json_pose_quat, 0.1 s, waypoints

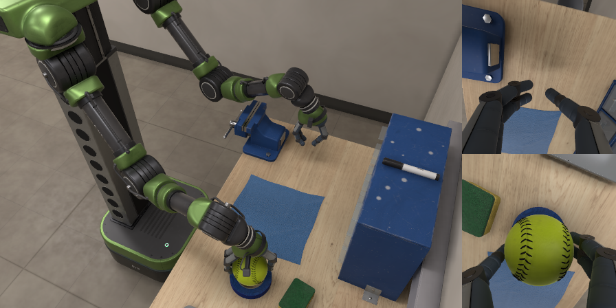R 709 -394 982, 1 0 -100, -92 -40 0, 89, tips 0 -54 146, 12 53 147, -12 52 147. L 713 84 1013, 0 0 -100, 99 10 0, 20, tips 0 19 145, 12 -18 146, -12 -18 146. Camera 920 -859 2020, -31 58 -75, 90 43 -4
{"right": {"position": [0.709, -0.394, 0.982], "rotation": [0.001, -0.837, 0.547, -0.003], "gripper": 0.089, "thumb": [0.000, -0.054, 0.146], "index": [0.012, 0.053, 0.147], "middle": [-0.012, 0.052, 0.147]}, "left": {"position": [0.713, 0.084, 1.013], "rotation": [0.000, 0.671, 0.742, 0.001], "gripper": 0.020, "thumb": [0.000, 0.019, 0.145], "index": [0.012, -0.018, 0.146], "middle": [-0.012, -0.018, 0.146]}}

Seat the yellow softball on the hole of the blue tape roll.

{"right": {"position": [0.708, -0.394, 0.968], "rotation": [-0.003, -0.838, 0.545, -0.003], "gripper": 0.074, "thumb": [0.000, -0.016, 0.140], "index": [0.012, 0.022, 0.144], "middle": [-0.012, 0.022, 0.144]}, "left": {"position": [0.714, 0.085, 1.014], "rotation": [0.001, 0.670, 0.742, 0.000]}}
